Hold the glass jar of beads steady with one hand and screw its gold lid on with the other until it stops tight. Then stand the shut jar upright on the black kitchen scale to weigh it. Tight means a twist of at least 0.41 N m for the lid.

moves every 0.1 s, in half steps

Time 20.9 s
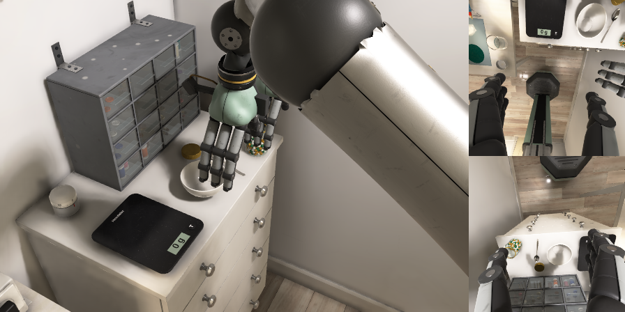C541 R521648450500600499453499412126t500425645i523574647m500574647r477574647e592554459 L500629401499600500547501588126t500576645i523426647m500426647r477426647e516540328

R502498497 L501498496
Ri500503499r500503499
Ri500511495r500511495
Ri500517491r500517491
Ri500521487r500521487
Ri500517489r500517489
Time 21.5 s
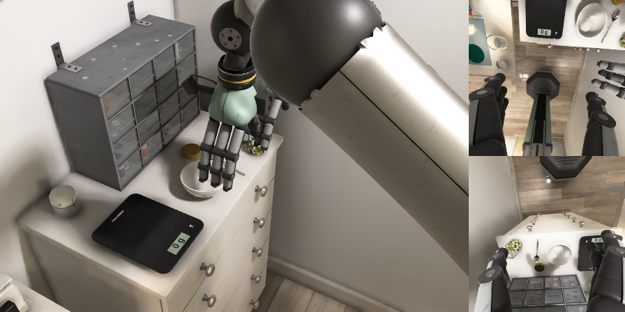C541 R521648450500600499453499412126t500425645i523592637m500574647r477592637e592554460 L500629401499600500547501588126t500576645i523426647m500426647r477426647e516540328

Ri500511492r500511492
Ri500507494r500507494
Ri500504496r500504496
hold
R497496500502494501500t500504500m500496500 Lt500496500i500504500m500504500r500504500
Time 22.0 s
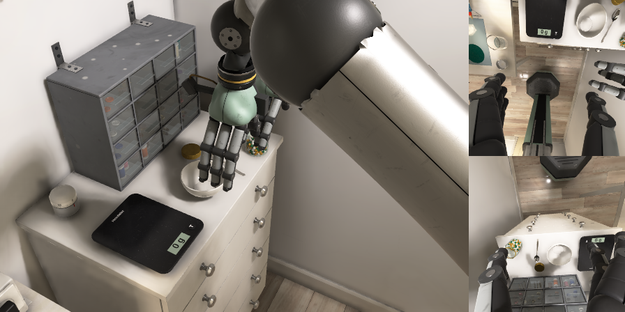C541 R521648450500600499453499412126t500424645i523602629m500574647r477602629e592554460 L500629401499600500547501588126t500576645i523426647m500426647r477426647e516540328

R492494504503484502500t500507500m500493500 Lt500493500i500507500m500507500r500507500
R484488511505470504500t500510500m500490500 Lt500490500i500510500m500510500r500510500
R476484519505454504500t500511500m500490500 Lt500489500i500510500m500510500r500510500
R467480528508438506500t500509500m500490500 Lt500496501i500501500m500501500r500501500
R461476536510426507500t500508499m500490499 Lt500490502i500505501m500505501r500505501
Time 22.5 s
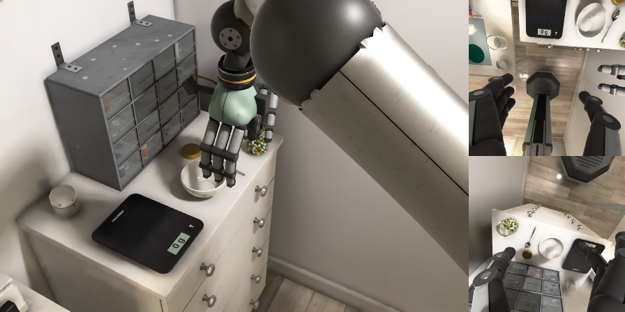C541 R514644456495600503492503400103t500438646i523602629m500559647r477602629e590551457 L500629401499600500547501588110t500564646i523437647m500437647r477437647e516540328

R460474537512420507500t500506499m500491499e482492484 L505496504504504501500t500503500i500502500m500502500r500502500
R457474538515418506500t500506500m500496500e481504488 L508492516513510502500t500499499
R458474536516420505500t500505500e478508489 L514488535526518505500t500500498i500502499m500502499r500502499
R458474536518420503500t500503501i500500501m500487500r500500501e477510490 L519482554540528507500t500498500i500499500m500499500r500499500
R457474538520420503500t500498500m500498500e476510489 L525476574552536511500t500489502i500506501m500506501r500506501
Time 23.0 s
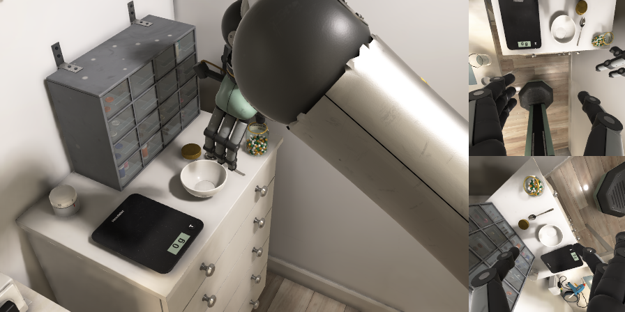C541 R502638468485598510562517424085t500444646i523603629m500547647r477603629e587551454 L503626412497597522562484577104t500562646i523440647m500440647r477440647e512540322

R460476537522420501500t500500499e477510488 L530472587561542516500t500500499i500501500m500501500r500501500
R460476537523420500500t500501499m500502500e475512486 L532470597567544520500t500497500
R458476539523422500500t500504500m500503500e474512485 L533468600570542527500t500491500i500504500m500504500r500504500
R457474538526420499500e468514483 L533470602570540533500t500502499i500498499m500498499r500498499
R457474538528420496500e468516479 L533472602570536537500
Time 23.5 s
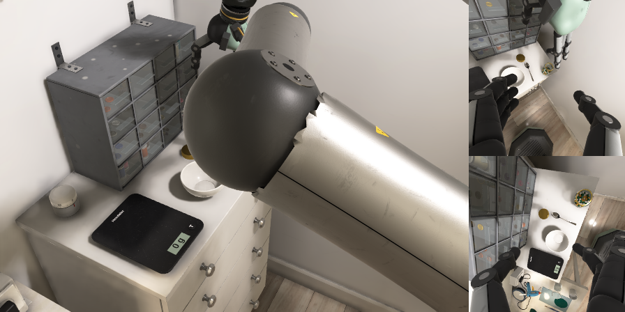C541 R490632479476596516596526490087t500446645i523602630m500551647r477602630e581553451 L511618440496566575591471531095t500556646i523443647m500443647r477443647e504548314

R458474539530422497500i500500499r500500499e466520482 L532474601569528542500
R458476539531424496500t500501500e466522479 L530478600568524543500
R460474540532424494500i500501499r500501499e462524474 L525490596558518539500
R460474537533424492500e457526468 L520506590549512532500
R463478532530430493500e460526467 L514520575533506522500
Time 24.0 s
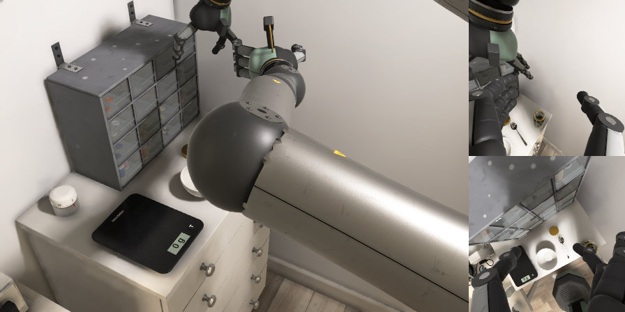C541 R478625490467592522578514561086t500447645i523603629m500551647r477603629e573557446 L517615467497520598600496504102t500560645i523441646m500441646r477441646e502567326

R467480528529438494500e460526467 L507530560520502513500
R476482519524452495500e467522470 L506530542511502506500
R486486512517468498500 L504522525505500504500
R495490504511484498500 L500512510
R501494498 L502504501
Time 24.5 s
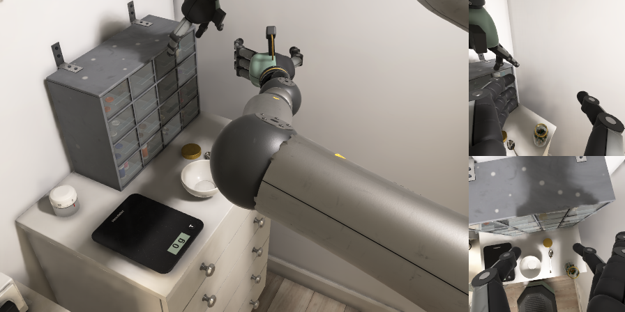C541 R472622495462589525555499584086t500447645i523603629m500551647r477603629e568560441 L518621476497514599600500503102t500560645i523441646m500441646r477441646e507577336

R502498494500498500500
hold
hold
hold
R506498495
hold
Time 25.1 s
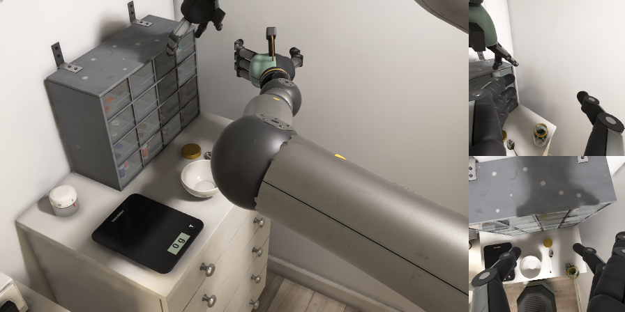C541 R472622495462589525554500584086t500447645i523603629m500551647r477603629e567561440 L518621476497514599600500503102t500560645i523441646m500441646r477441646e507578337

L502496494
L500494493
hold
hold
hold
R506500495 L504500495
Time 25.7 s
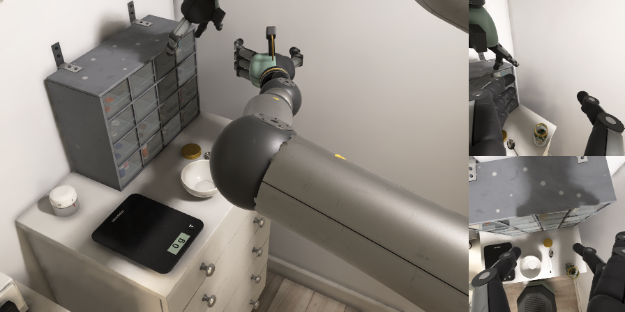C541 R472622495462589525554500584086t500447645i523603629m500551647r477603629e567560440 L518621476497514599600500503102t500560645i523441646m500441646r477441646e507577336

R506506495 L504506495
R506514495e492526494 L501514496e500520503
R505524494e489538492 L500522497e502530501
R504532495e489544492 L500528497e502536501
R504536495e492544494 L500534497e500540503
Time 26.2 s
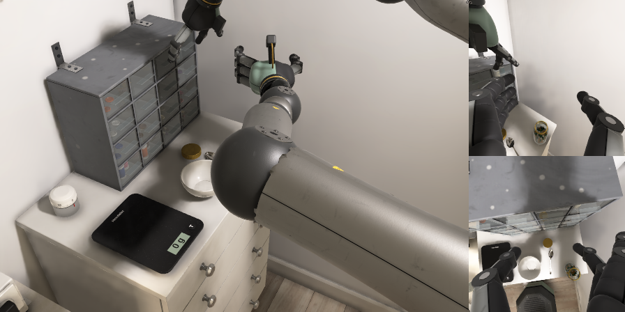C541 R472627495462589525554500584086t500447645i523603629m500551647r477603629e567565441 L518626476497514599600500503102t500560645i523441646m500441646r477441646e507582336

R505544494e494550498 L501544496e502548504
R505542494e494550495 L502542497e502546504
R506542495e492552494 L502540497e500546503
R505536496e490550493 L501536496e502544501
R504536495e490548493 L501536496e502542501
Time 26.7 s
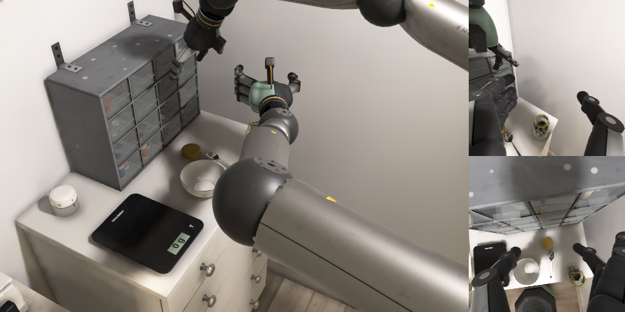C541 R472639495462589525554500584086t500447645i523603629m500551647r477603629e568576441 L518638476497514599600500503102t500560645i523441646m500441646r477441646e507594336

R505534494e490546493 L501534496e502542501
R505532494e492546494 L502532497e502540501
R505534496e492546491 L501532496e502540501
R505542496e490552493 L502540497e500546503
R505538494e492550494 L500538497e500544503
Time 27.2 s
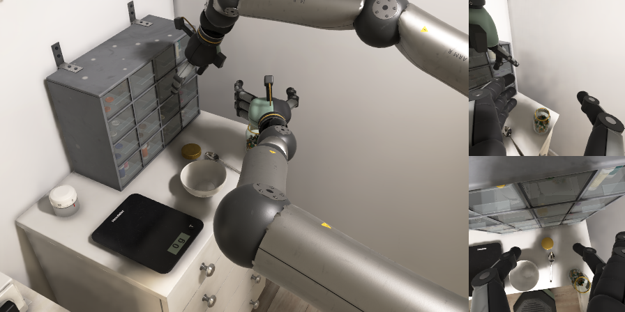C541 R472650495462589525554500584086t500447645i523603629m500551647r477603629e568586441 L518648476497514599600500503102t500560645i523441646m500441646r477441646e507604336

R504536495e492548494 L500534497e502542501
R505534496e492548491 L500534497e502542501
R505538494e490552493 L502538497e502546501
R505540494e490552493 L502540497e500546503
R505538496e492548494 L502536497e502542501
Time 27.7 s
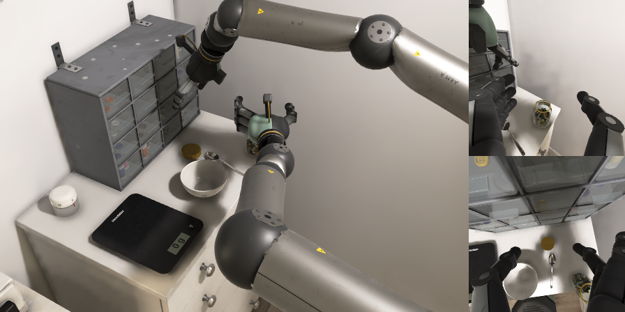C541 R472661495462589525554500584086t500447645i523603629m500551647r477603629e568597441 L518659476497514599600500503102t500560645i523441646m500441646r477441646e507615337

R505536496e492548494 L500534497e502542501
R504536495e490550493 L501536496e502544501
R504536495e490548493 L501536496e502542501
R504536495e492546494 L502536497e502542501
R505534494e492546494 L501534498e502542501
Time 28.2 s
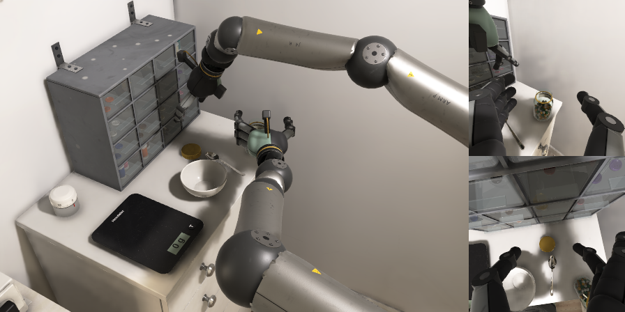C541 R472671495462589525554500584086t500447645i523603629m500551647r477603629e568608441 L518669476497514599600500503102t500560645i523441646m500441646r477441646e507625337

R504536495e492548494 L501536498e502544501
R505536496e492548494 L501534496e502542501
R504536495e492548494 L501536496e502542501
R504536495e492548494 L500536497e502542501
R504536495e492548494 L501536498e502542501
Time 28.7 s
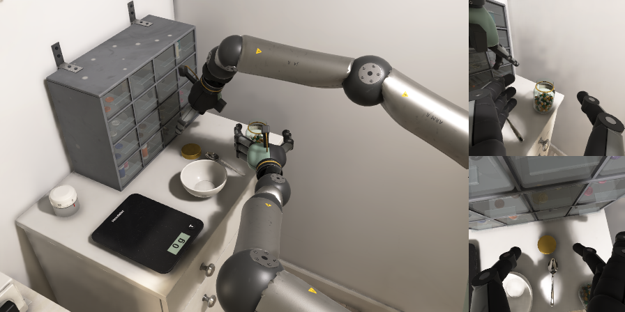C541 R472681495462589525554500584086t500447645i523603629m500551647r477603629e568618441 L518680476497514599600500503102t500560645i523441646m500441646r477441646e507636337

R504538495e492548494 L502536497e502544501
R504536495e492548494 L501534496e500542500
R504536495e492548494 L500534497e502542501
R505538496e494550495 L500538497e502544501
R505536496e492550494 L502536497e502544501
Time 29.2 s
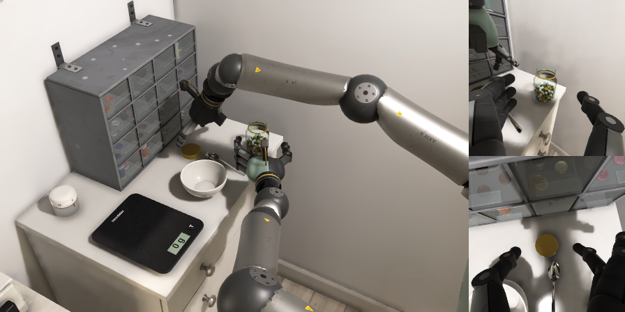C541 R472692495462589525554500584086t500447645i523603629m500551647r477603629e568629441 L518690476497514599600500503102t500560645i523441646m500441646r477441646e507646337

R505530496e492548491 L502530497e500538500
R504522495e490540490 L500520497e500530500
R504512495e492528491 L500512497e500522500
R504504495e492516494 L502504497
hold
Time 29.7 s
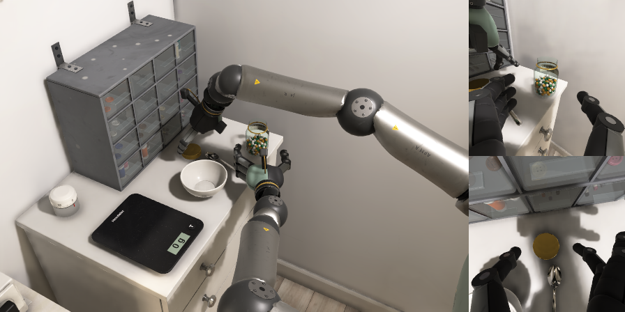C541 R472697495462589525554500584086t500447645i523603629m500551647r477603629e567635440 L518696476497514599600500503102t500560645i523441646m500441646r477441646e507652336

hold
L500500497
hold
Rt500501500m500499500
R502504497t500504500m500496500
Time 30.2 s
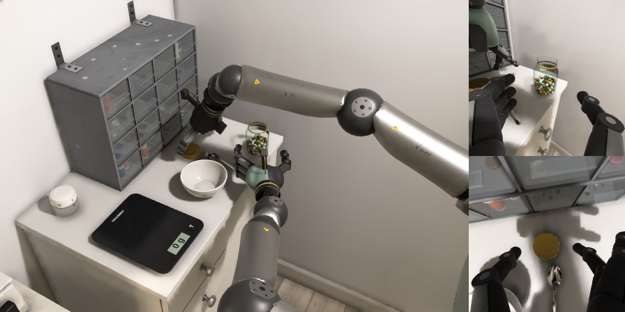C541 R472697495462589525554500584086t500447645i523603629m500551647r477603629e567635440 L518696476497514599600500503102t500560645i523441646m500441646r477441646e507652336

R501512496t500506500i500498502m500490500r500498502
R500526497500502500500t500500499i500499500m500499500r500499500
R497532498t500501500i500499500m500499500r500499500
R498528496i500501499m500502500r500501499
R501520496
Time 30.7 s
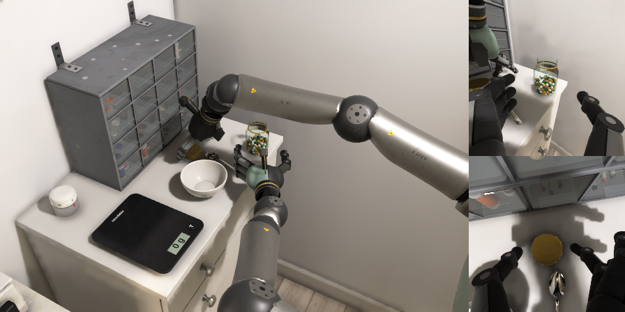C541 R470704495462589525555500584079t500450645i523602629m500547647r477602629e566640440 L518696476497514599600500503102t500560645i523441646m500441646r477441646e507652336

R502508497
Rt500501500
hold
hold
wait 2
R508498493
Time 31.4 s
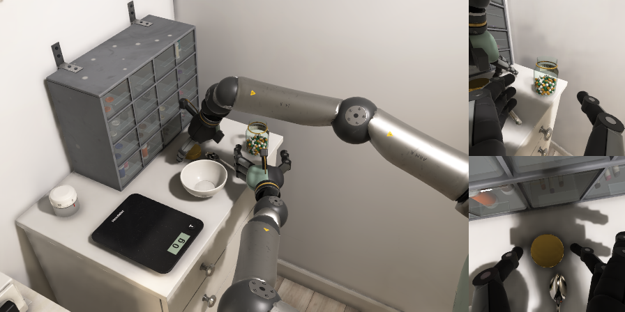C541 R470705495462589525555500584078t500451645i523603629m500547647r477603629e565640440 L518696476497514599600500503102t500560645i523441646m500441646r477441646e507652336

R509498492
R508496493
hold
hold
hold
R504500495
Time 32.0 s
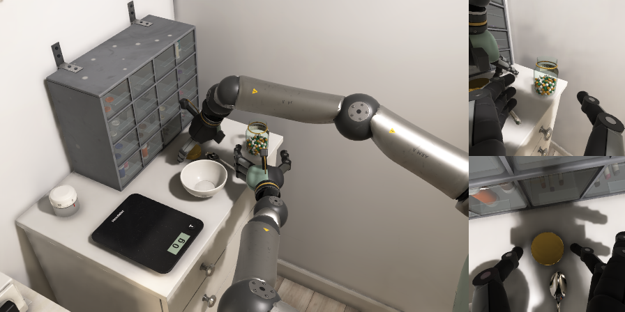C541 R471705495462589525555500584078t500451645i523603629m500547647r477603629e567639441 L518696476497514599600500503102t500560645i523441646m500441646r477441646e507652336

R504504495
R505508496
R505510496
R504510498
R502498497
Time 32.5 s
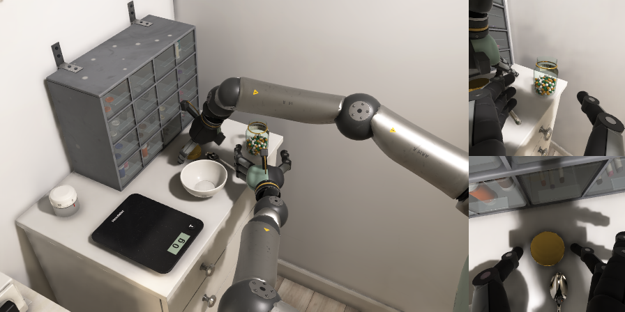C541 R471706495462589525555500584078t500451645i523603629m500547647r477603629e567640442 L518696476497514599600500503102t500560645i523441646m500441646r477441646e507652336

Rt500501500
R502498497
hold
hold
hold
L498498509t500497500i500503500m500503500r500503500
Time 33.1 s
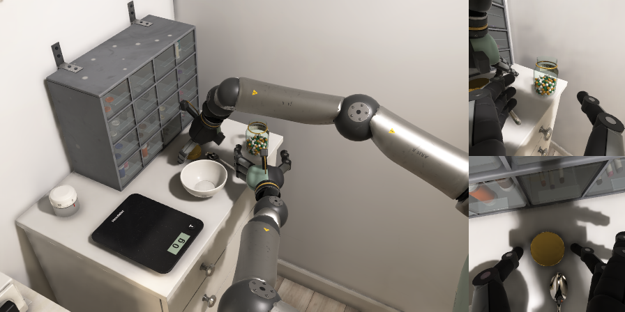C541 R471706495462589525555500584078t500451645i523603629m500547647r477603629e567640441 L518696476497514599600500503102t500560645i523441646m500441646r477441646e507652336

L498500523t500494500i500506500m500506500r500506500
L495504544
L494508558i500506500m500506500r500506500
L494510561
L495510556
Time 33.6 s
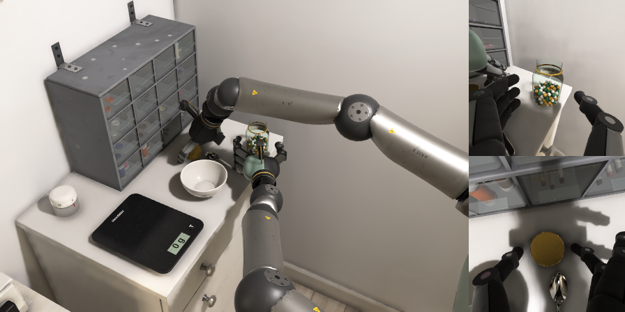C541 R471706495462589525555500584078t500451645i523603629m500547647r477603629e567640441 L516698488497514599600500503089t500555645i523448646m500448646r477448646e514658346

L497510548t500498500
L499510542t500501500
L500506527500500500500t500498501i500503501m500503501r500503501
L501504516t500498500i500500501m500500501r500500501
L501500506
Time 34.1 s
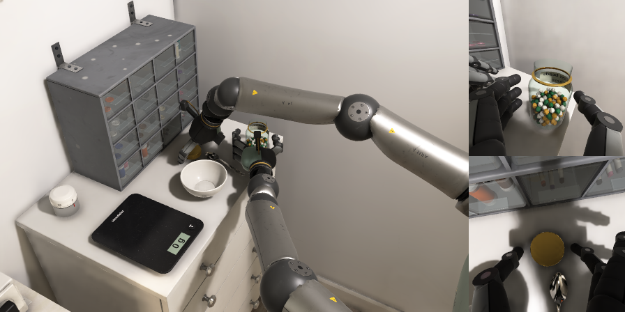C541 R471706495462589525555500584078t500451645i523603629m500547647r477603629e567640441 L516700499497514599600500503086t500554645i523450647m500450647r477450647e524665355

Li500499500m500499500r500499500
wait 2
Rt500503500m500497500 Lt500497500i500502500m500502500r500502500
Rt500504500m500495500 Lt500493500i500506500m500506500r500506500
Rt500504500 Lt500490500i500509500m500509500r500509500
Rm500495500 Lt500490500i500511500m500511500r500511500
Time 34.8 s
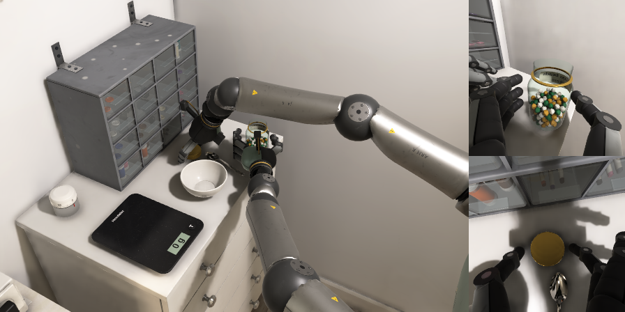C541 R471706495462589525555500584072t500454645i523603629m500543647r477603629e567640441 L516700499497514599600500503076t500548645i523454647m500454647r477454647e525666355

Rt500503500m500495500 Lt500492500i500511500m500511500r500511500
Rm500495500 Lt500504500i500512500m500512500r500512500
Rt500504500m500495500 Lt500503500i500499500m500499500r500499500
Rt500505500m500495500 Lt500493499i500501499m500501499r500501499
Rm500495500 Lt500477497i500510498m500510498r500511498
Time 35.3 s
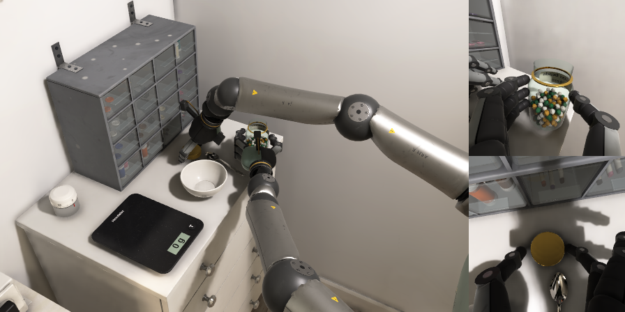C541 R471706495462589525555500584062t500457645i523603629m500537647r477603629e567640441 L516700499497514599600500503064t500545645i523463647m500463647r477463647e525666355

Rt500505500m500495500 Lt500470494i500516497m500516497r500516497
Rt500505500m500495500 Lr500516497
Rt500505500m500495500 Lt500472493i500516497m500517497r500518497
Rt500505500m500495500
Rt500505499i500499501m500492498r500499501
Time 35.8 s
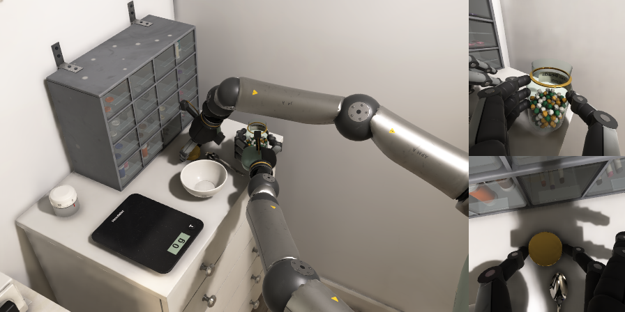C541 R471706495462589525555500584053t500461645i523603629m500532647r477603629e567640441 L516700499497514599600500503057t500541645i523466646m500466646r477465646e525666355

Rt500516497i500495505m500477493r500495505 Lr500517497
Rt500525493i500494505m500464485r500494505
R505494496t500528492i500494505m500461483r500494505 L501494496
R505488496t500529492i500494505m500461484r500494505 L501490496
R510472493i500494505m500461483r500494505 L500482490500498500500
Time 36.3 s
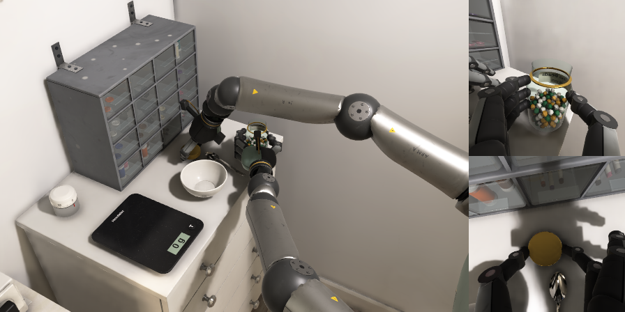C541 R471705495462589525555500584048t500463645i523596635m500529646r477596635e567639441 L516700499497514599600500503057t500541645i523466646m500466646r477465647e524665355

R517452488i500493505r500493505 L504474478
R527432480 L504472461500494500500
R540418470500496500500 L506476442500492500500
R556412459500490500500i500496502r500496502 L507480428500490500500
R567414448498484499500i500495503r500495503 L508484416500488500500
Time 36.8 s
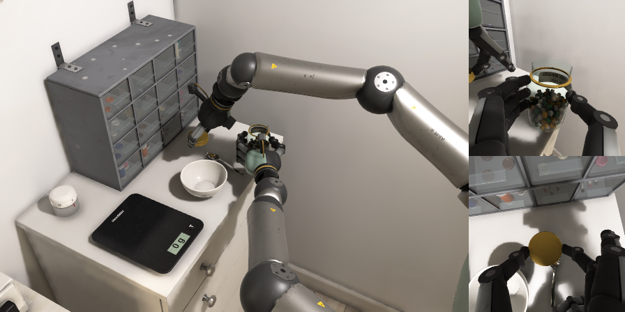C541 R479688489461589524552500586048t500464645i523588640m500529646r477588640e580624448 L516695488491514599600500509057t500541645i523466646m500465646r477465647e514655345

R578422436498478496500 L510490410500486500500e463450450
R584434428498472496500i500495503r500495503 L508492406500486500500e470448453
R589444422498470496500 L507492408500486500500e474462455
R590452420497468498500 L506492409500486500500
R590458417498468499500 L506494409500486500500
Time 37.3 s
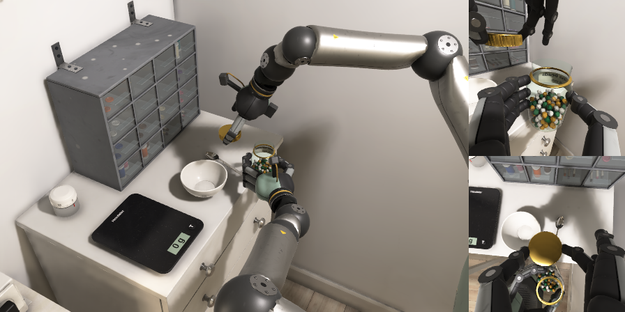C541 R502670470458590513529499596048t500464645i523582644m500529646r477582644e607611457 L518693463478514596597500523057t500541645i523466646m500465646r477465647e505643331

R594466415498468499500 L507494408500486500500
R595476414498466499500 L506494415500486500500
R595486416497466500500 L505494424500488500500
R588494423497468500500e574516518 L504496441500490500500
R571502436498474499500e559516512 L504496461501494498500e498486489
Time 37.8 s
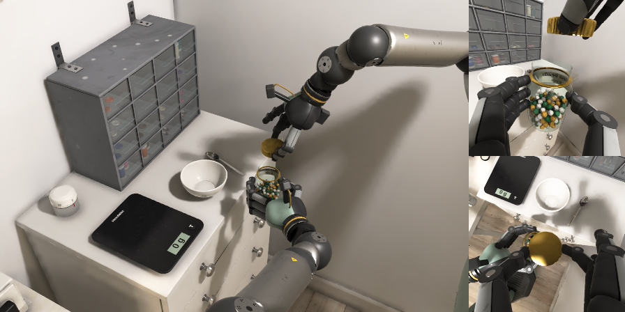C541 R527665449454589501500499600048t500464645i523582644m500529646r477582644e632613463 L520692442467514593594501534057t500541645i523466646m500465646r477465647e500639320

R552508451498480499500 L501498476501496498500e504486498
R531510468498488499500
R515506484 L500498497
hold
hold
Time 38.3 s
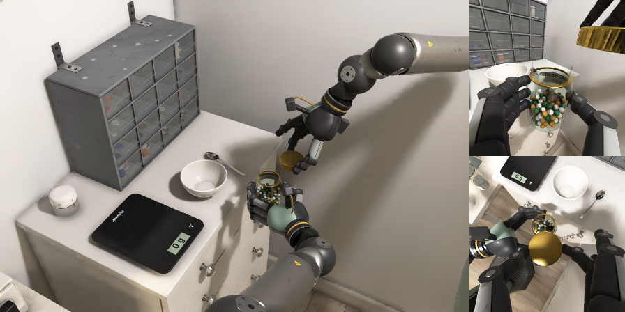C541 R535667442455589496490500599048t500464645i523582644m500529646r477582644e638616465 L520692439465514593594500535057t500541645i523466646m500466646r477465647e500636320

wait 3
R500498497 L501498498
hold
R500498497 L501498498
R500498497
hold
R500498497
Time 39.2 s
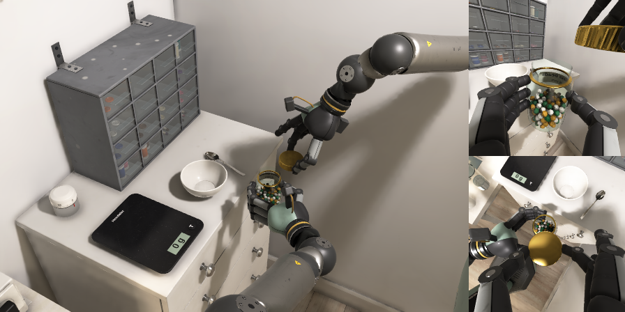C541 R535667442455589495490500599048t500464645i523582644m500529646r477582644e638615465 L520692440465514593594500535057t500541645i523466646m500465646r477465647e501637320

R491502496499500504500
R482506494500500507500
R472512491500500510500
R464514491499500512500
R467512490499500512500
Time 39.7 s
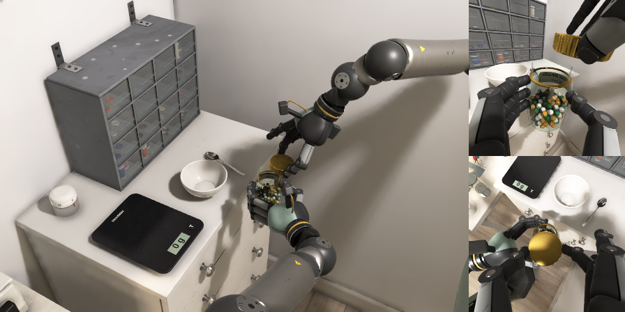C541 R528670441449586495490500599048t500464645i523582644m500529646r477582644e636618466 L520692440465514593594500535057t500541645i523466646m500466646r477465647e501637320

R476510492498500509500
R486510495
R491510496
R494508498
R495506496
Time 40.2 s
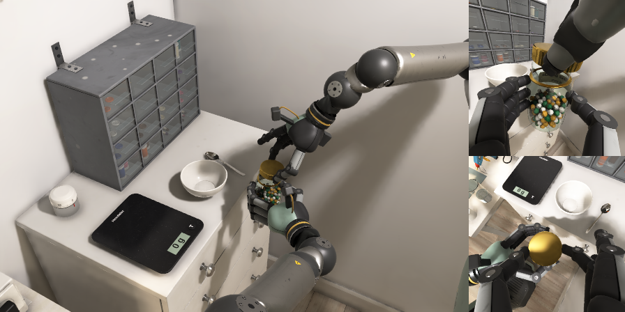C541 R524673440446584494490501599048t500464645i523582644m500529646r477582644e634619467 L520692440465514593594500535057t500541645i523466646m500466646r477465647e501637320

R495502496
R494502495
R492500497
R492502497
R495502496502500497500
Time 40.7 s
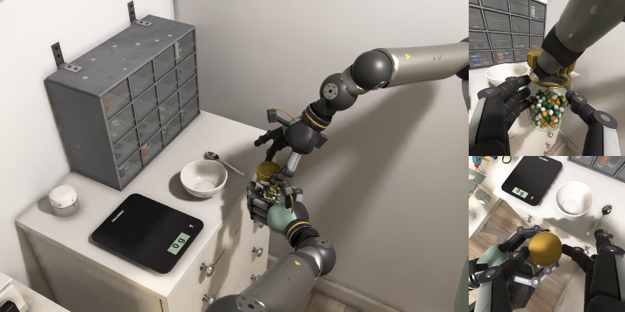C541 R522674440446584494490501599048t500464645i523582644m500529646r477582644e632619467 L520692440465514593593500535057t500540645i523466646m500465646r477465647e500637320

R498502496502500494500
R498504496500500490500
R498504496501500488500
R500504497502500491500
R502504497500500493500
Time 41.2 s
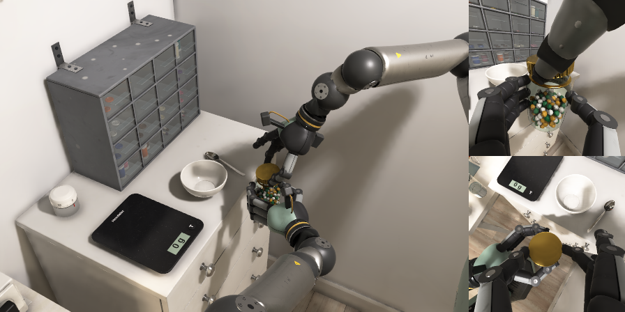C541 R522675440453588495490500599048t500464645i523582644m500529646r477582644e627616465 L519692440465514593594499535057t500540645i523466646m500465646r477465647e500637320

R504504498501500496500
R502502497
hold
hold
hold
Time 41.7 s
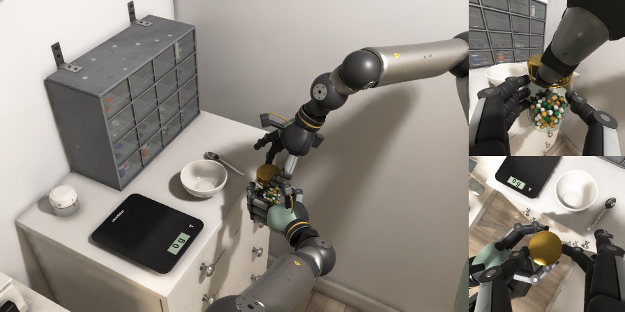C541 R522676440455589495490500599047t500464645i523582644m500529646r477582644e626616465 L520692440465514593593499535057t500540644i523466646m500465647r477465647e500637320

Rt500525493m500464486
Rt500511498m500483496
Rt500499500m500500501 L502496497500500503500
Rm500501500
Rt500499500
Rm500500499
Rt500499500m500501500
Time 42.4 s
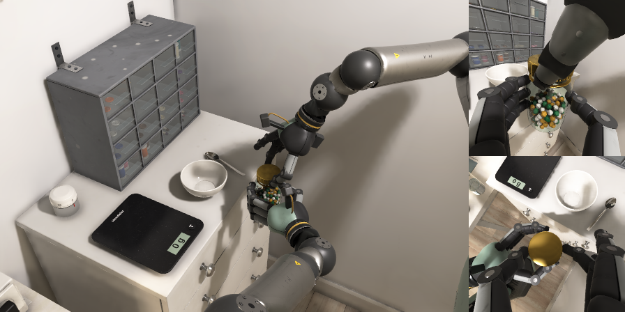C541 R522676440455589495490500599053t500462645i523582644m500532646r477582644e626616465 L520692440465514593594500535057t500540644i523466646m500465647r477465647e501637320

Rt500495500i500504498m500506500r500504498
Rt500492500i500511493m500510500r500511493
Rt500492500i500511493r500511493
Rt500497500i500510493m500504500r500510493
Rt500501500i500510492r500510492
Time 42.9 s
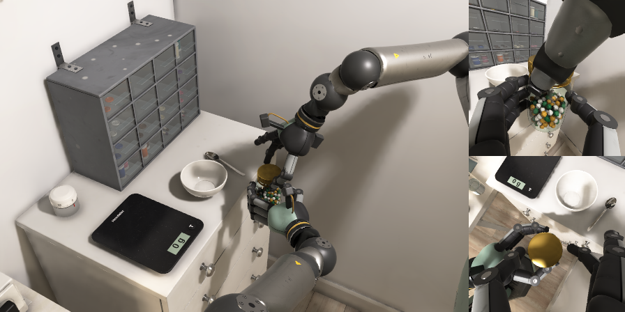C541 R522676440455589495490500599069t500455645i523594636m500541646r477594636e626616465 L520692440465514593594500535057t500540644i523466646m500465647r477465647e501636320

Ri500509493r500509493
R500498497501500496500i500507494r500507494
R500498497501500488500
R498498496503500480500t500501500
R496498495503500472500i500503497r500503497e439462462
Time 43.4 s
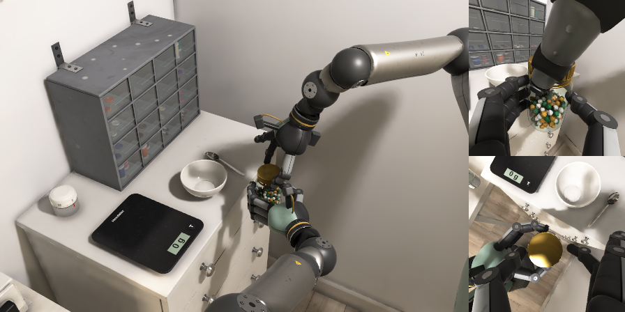C541 R522676440465594496490500599067t500456645i523599632m500541646r477599632e621613462 L520692440465514593593500535057t500540644i523466646m500465647r477465647e501636320

R496498495504500468500e431452448
R496498495504500468500e431450438
R496498495504500468500e429452432
R498498496503500470500e426458425
R498498496503498472500
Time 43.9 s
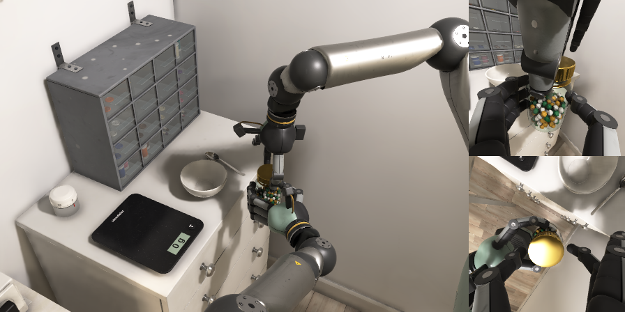C541 R521677439494600499490501599066t500457645i523600631m500541646r477600631e603600445 L520692440465514593594500535057t500540644i523466646m500465647r477465647e501636320

R498496496503498480500e446480442
R500498497501500488500
hold
hold
hold
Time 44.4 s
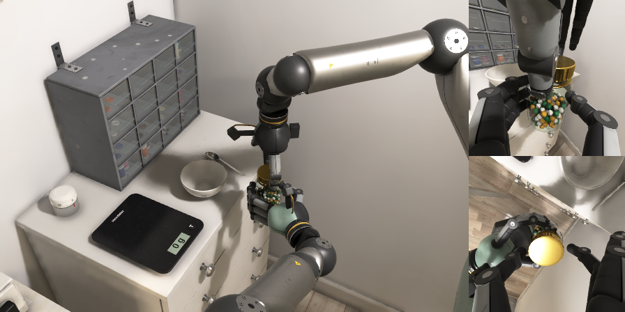C541 R521676439501600499489501599066t500457645i523600631m500541646r477600631e597597438 L520692440465514593594500535057t500540644i523466646m500465647r477465647e501637320

Rt500504500m500497500
Rt500515500i500497503m500489500r500497503
Rt500515500i500489508r500489508
Ri500492507m500490500r500492507
Rt500508500i500486509m500490500r500486509
